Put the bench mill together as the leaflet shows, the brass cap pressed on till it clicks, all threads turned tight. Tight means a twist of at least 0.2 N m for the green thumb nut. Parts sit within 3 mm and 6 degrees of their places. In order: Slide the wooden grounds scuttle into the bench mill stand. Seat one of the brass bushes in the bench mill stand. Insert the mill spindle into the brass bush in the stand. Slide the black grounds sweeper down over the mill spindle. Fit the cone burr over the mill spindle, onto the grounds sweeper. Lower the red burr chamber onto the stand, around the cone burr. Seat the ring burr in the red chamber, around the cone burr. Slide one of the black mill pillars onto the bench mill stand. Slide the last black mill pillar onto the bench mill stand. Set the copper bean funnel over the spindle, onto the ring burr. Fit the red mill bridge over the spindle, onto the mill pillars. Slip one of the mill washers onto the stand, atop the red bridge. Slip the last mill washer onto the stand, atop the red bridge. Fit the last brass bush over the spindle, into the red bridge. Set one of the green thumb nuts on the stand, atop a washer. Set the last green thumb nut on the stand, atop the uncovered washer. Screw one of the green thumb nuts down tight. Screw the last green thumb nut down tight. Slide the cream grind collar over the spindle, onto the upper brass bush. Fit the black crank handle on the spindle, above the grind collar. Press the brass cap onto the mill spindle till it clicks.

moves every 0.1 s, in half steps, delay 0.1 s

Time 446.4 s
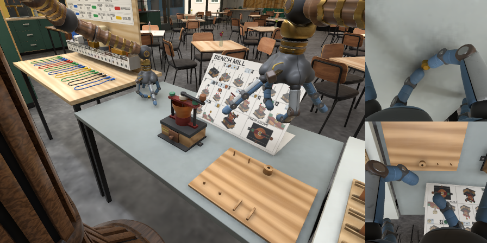C532 R567574381500600500495500600045t500468663i646500658m500532663r357500660e572500277 L444639556500600500408500461015t500517663i646500657m500482663r354500657e364521506

Lt500499499m500501499
Lt500497497i497500502m500505496r503500503
Li495500505m500506495r505500505
Lt500495497i494500505m500507496r507500506
Li495500504m500506497r504500503
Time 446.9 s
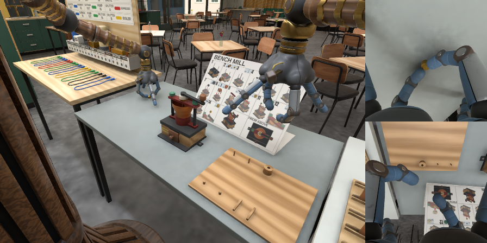C532 R567574381500600500495500600045t500468663i646500658m500532663r357500660e572500277 L444639556500600500408500461012t500515663i643500660m500484663r357500660e364521506

Li496500503r501500501
Li497500502r502500502
L500488497
L500464497r501500500e498478510
L504448480m500507495e488468511
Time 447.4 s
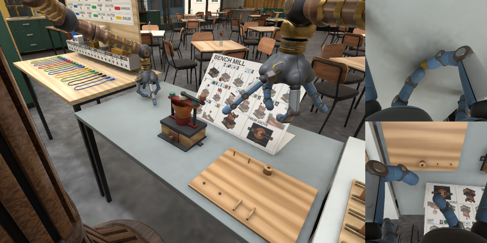C532 R567574381500600500495500600045t500468663i646500658m500532663r357500660e572500277 L444636556500600500408501461011t500514663i637500664m500484664r362500664e363519507

L510442448i499500501m500508494e477470507
L516448422t500495497i498500502m500509494r497500498e477476504
L519454410t500495496i497500503m500510493
L521458406
L524460406t500493495m500511492r499500499
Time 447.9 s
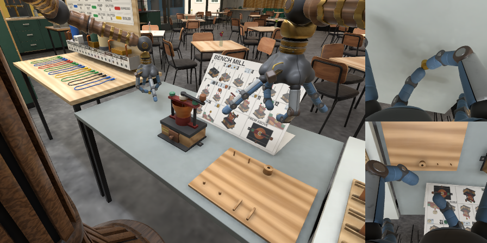C532 R566574381500600500495500600045t500468663i646500658m500532663r357500660e572500277 L449622536501600501408501461011t500514663i635500667m500484663r362500665e355512508

L524460406i500500499m500512492e503486506
L522460405
L521458406t500492494i499500500m500513491r499500499
L521458406i494500504m500514490r499500499
L521460406t500491493m500515489e522494507
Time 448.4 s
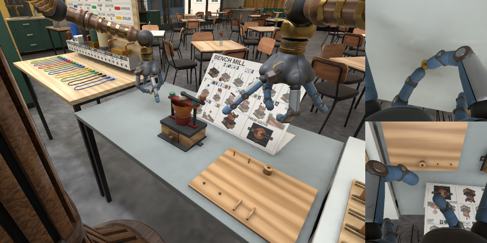C532 R567574381500600500495500600045t500468663i646500658m500532663r357500660e572500277 L455611511501600501408501461011t500514663i633500668m500484663r367500668e355510508

L524460406t500490492i493500504
L525458408m499516488r498500498
L525460408t500489492i496500502m499517487
L528460408e549500510
L532456410t500488491i497500502m499518486r497500498e559496512
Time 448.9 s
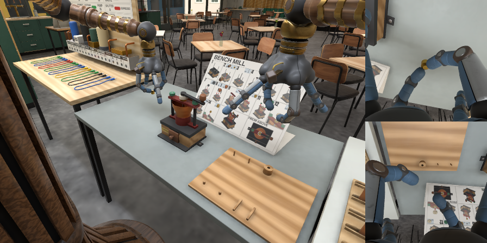C532 R567574381500600500495500600045t500468663i646500658m500532663r357500660e572500277 L462600485501600501408501461011t500514663i625500672m501484663r372500671e363509510

L536454414t500488490i497500502m499519485
L541456417i496500502m499520484
L551456422
L556454428t500487489i496500502m499521483r499500499e595498504
L566452438t500486489m499522482e600490501
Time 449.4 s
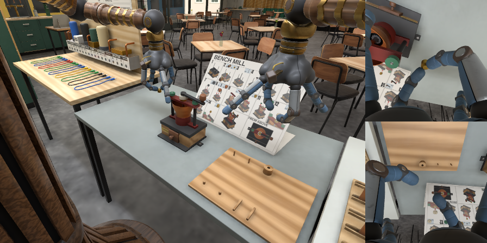C532 R567574381500600500495500600045t500468663i646500658m500532663r357500660e572500277 L475587463500600501408501461011t500514663i620500675m501484663r370500671e384509512

L575454452t500486488i497500502r500500499e602488497
L580454460e601486493
L581454465i497500501r497500498e598484487
L568470471e580490485
L546500480e552504486
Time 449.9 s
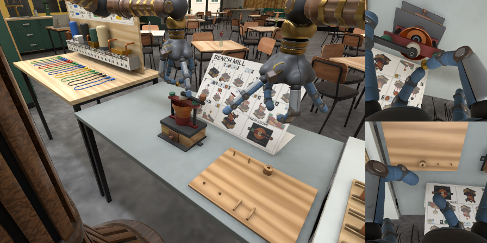C532 R567574381500600500495500600045t500468663i646500658m500532663r357500660e572500277 L497576452500600501408500461011t500514663i616500677m501484663r375500674e410505510

L523514490
hold
L497500500
hold
hold
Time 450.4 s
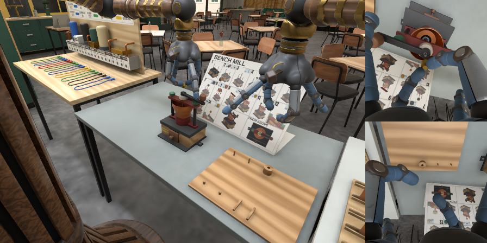C532 R567574381500600500495500600045t500468663i646500658m500532663r357500660e572500277 L500578451500600500408500461011t500514663i615500677m501484663r374500673e413506509

hold
hold
hold
L496498501
hold
hold
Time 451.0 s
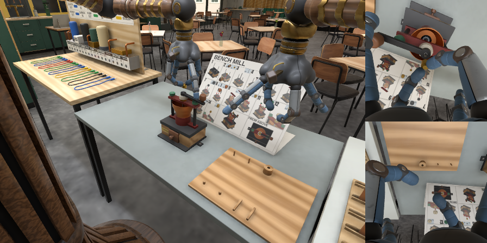C532 R567574381500600500495500600045t500468663i646500658m500532663r357500660e572500277 L500578451500600500408500461011t500514663i615500677m501484663r374500673e413506509

hold
L495504494
L492510488
L492512488
L492510491t500486489m498523481r497500498
L495510494
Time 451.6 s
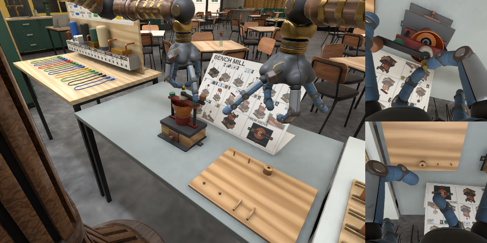C532 R567574381500600500495500600045t500468663i646500658m500532663r357500660e572500277 L499580449500600501408501461011t500514663i615500677m501484663r374500673e413508508

L496510498
L496506498
hold
hold
hold
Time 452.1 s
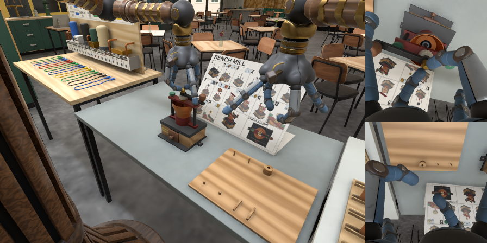C532 R567574381500600500495500600045t500468663i646500658m500532663r357500660e572500277 L499582449500600500408500461010t500514664i615500677m498484663r374500673e413509508

L497504500t500486488m502522482
L497506500
L497504500
hold
hold
L496506501m503522482
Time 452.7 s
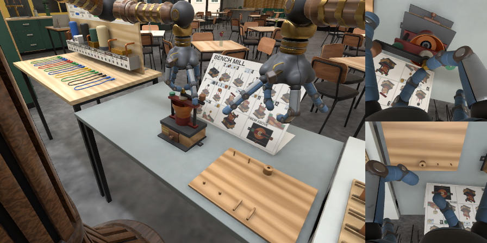C532 R567574381500600500495500600045t500468663i646500658m500532663r357500660e572500277 L499583448500600500408501461011t500514664i615500677m497484663r374500673e413510508

L496510501
L497514500
L497516500
L496516501
hold
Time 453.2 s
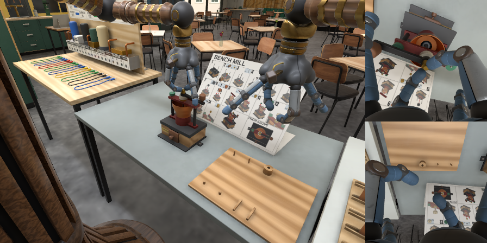C532 R567574381500600501495499600045t500468663i646500658m500532663r357500660e572500277 L499583448501600501408501461011t500514662i615500677m498484663r374500673e413510508

hold
L496514501
L496508501
L496502501
hold
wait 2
